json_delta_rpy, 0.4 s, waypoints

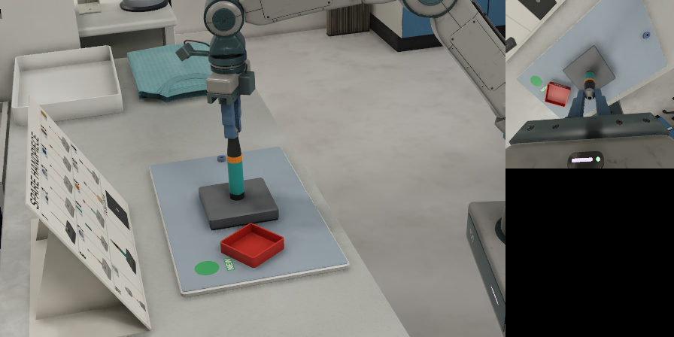R 633 -65 186, 0 0 -100, -30 -95 0, 19. Base. Camera 529 1363 852, 4 -88 -47, -100 -2 -5

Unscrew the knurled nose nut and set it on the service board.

{"arm": {"position": {"x": -0.3, "y": 1.3, "z": -0.1}, "rotation": {"roll": 0.4, "pitch": 0.3, "yaw": 16.8}, "grip": 0.00}}
